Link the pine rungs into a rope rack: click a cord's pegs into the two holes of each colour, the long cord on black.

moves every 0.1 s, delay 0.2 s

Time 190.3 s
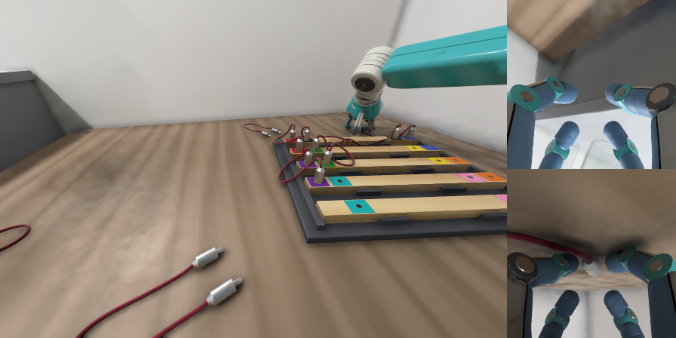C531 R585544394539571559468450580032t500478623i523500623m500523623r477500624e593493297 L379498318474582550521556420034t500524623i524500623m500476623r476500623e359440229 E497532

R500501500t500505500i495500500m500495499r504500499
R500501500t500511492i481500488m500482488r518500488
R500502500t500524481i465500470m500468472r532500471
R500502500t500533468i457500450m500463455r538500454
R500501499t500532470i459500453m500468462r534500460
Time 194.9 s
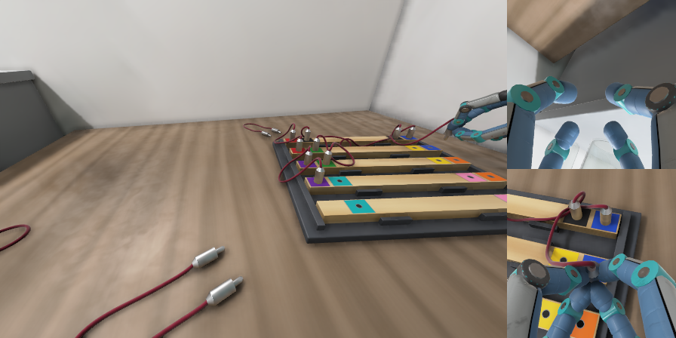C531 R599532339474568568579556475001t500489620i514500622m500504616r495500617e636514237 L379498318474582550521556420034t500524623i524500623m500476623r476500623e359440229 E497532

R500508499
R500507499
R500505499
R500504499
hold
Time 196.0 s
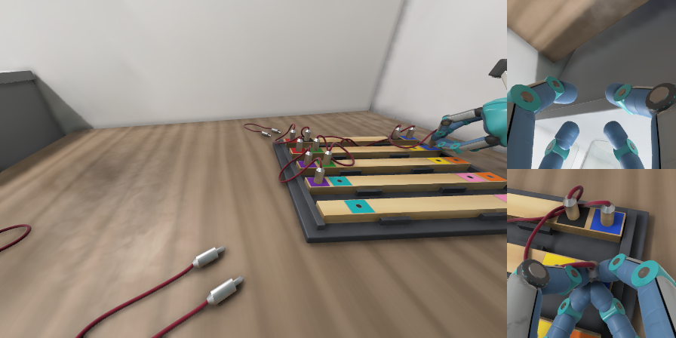C531 R599538342474567570579556476001t500489620i514500622m500504616r495500617e635517237 L379498318474582550521556420034t500524623i524500623m500476623r476500623e359441229 E497532

R500513499t500529473i458500452
hold
hold
hold
R500503499
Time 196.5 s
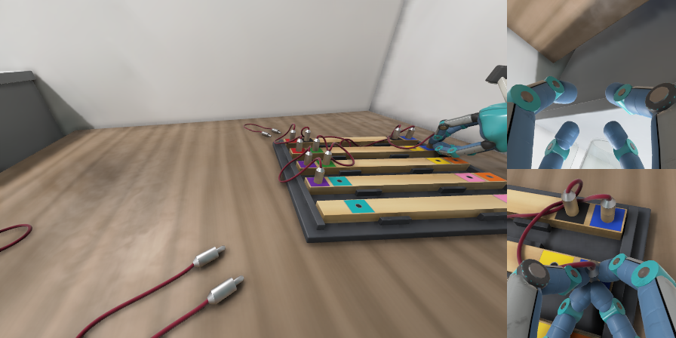C531 R599540342474566570579556477001t500489620i514500622m500504616r495500617e634518236 L379498318474582550521556420034t500524623i524500623m500476623r476500623e359441229 E497532

R500499499
R500498499
hold
hold
R500497499t500527477i460500458m500470469r531500468
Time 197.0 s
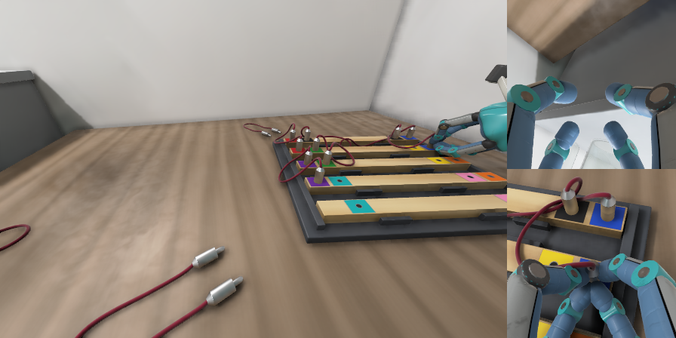C531 R599540341474567569579556475001t500489620i514500622m500504616r495500617e634517237 L379498318474582550521556420034t500524623i524500623m500476623r476500623e359440229 E497532

Rt500513491i474500481m500486489r515500488
R500496499t500494501i499500498m500510504r491500503
R500496500t500487503i510500501m500520506r481500506
R500496500t500486503i511500501m500518506
R500496499t500489503i512500502
R502495496t500497501i505500501m500507502
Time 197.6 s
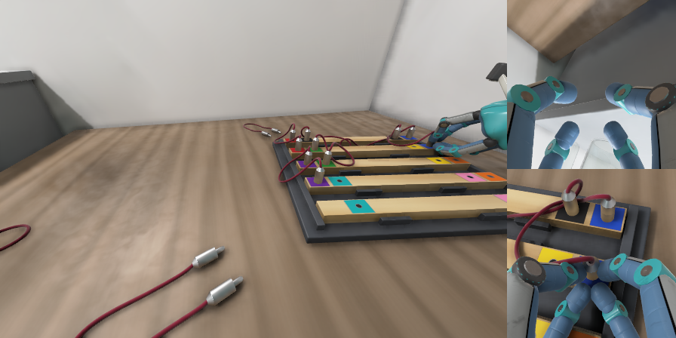C531 R599539341474568569579556475021t500481622i518500622m500515620r484500621e634517237 L379498318474582550521556420034t500524623i524500623m500476623r476500623e359440229 E497532

R503493492499500500500t500501500i501500501m500506502
R504488487496500499500i499500500m500503501
R504482483492500496500m500501500e513477500
R502472485492499490500i499500500m500499500
R497465489493497483500
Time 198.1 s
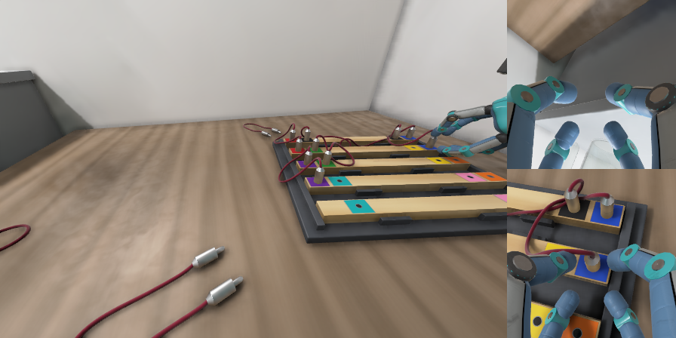C531 R600535337475571566580554473036t500476623i525500623m500525623r477500623e638511235 L379498318474582550521556420034t500524623i524500623m500476623r476500623e359440229 E497532

R487469496493491477500
R477476505494483471500
R467487513501474468500
R461494518507467469500
R457496519508463472500
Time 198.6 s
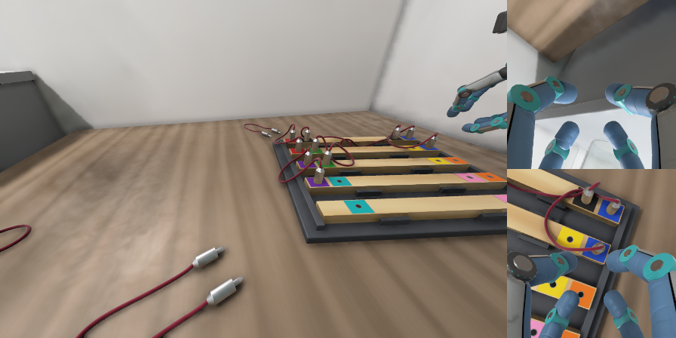C531 R595521334494583555596519481034t500476623i524500623m500524623r477500623e640497249 L379498318474582550521556420034t500524623i524500623m500476623r476500623e359441229 E497532

R457496520506461475500
R456497521505461475500
R456497521506461474500
R456496520503461473500
R457496520499462472500
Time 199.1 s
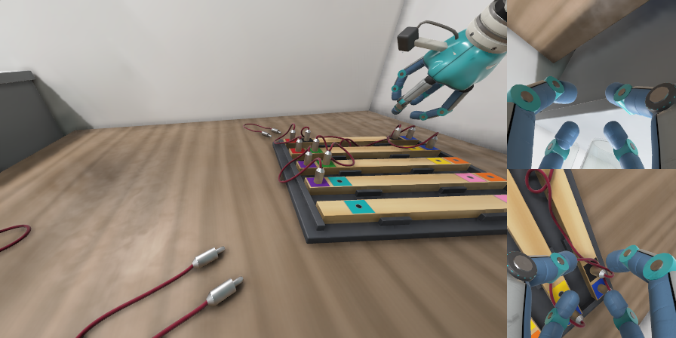C531 R573519345497578563583467545034t500476623i524500623m500524623r477500623e631495269 L379498318474582550521556420034t500524623i524500623m500476623r476500623e359441229 E497532

R457496521497462471500
R457496521497462471500
R456496521497461472500
R457496520498461473500
R456496520502460474500
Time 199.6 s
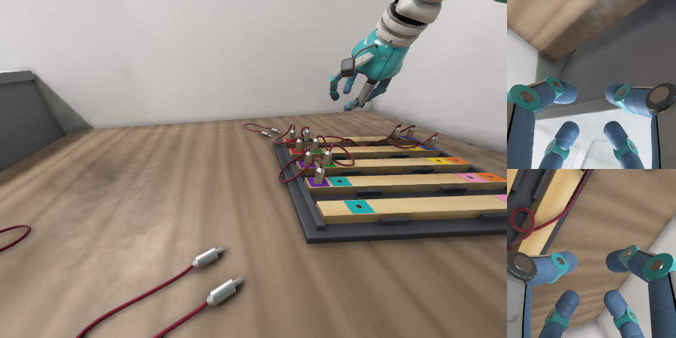C531 R549518357495581558507442581034t500476623i524500623m500524623r477500623e612488289 L379498318474582550521556420034t500524623i524500623m500476623r476500623e359441229 E497532

R457497520505459477500e465484517
R459498520503459482500
R463501519499459485500
R470512515497463489500
R478522512497467493500
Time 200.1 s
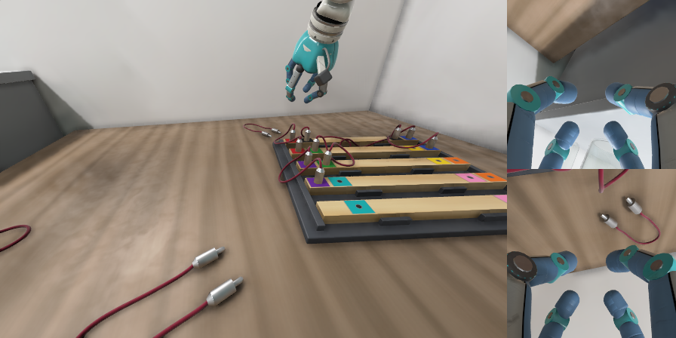C531 R525517369490583555428456554034t500476623i524500623m500524623r477500623e591479301 L379498318474582550521556420034t500524623i524500623m500476623r476500623e359440229 E497532

R487530509494472497500
R493533507492479498500
R496526504495486498500
R499517501499491498500
R501507500
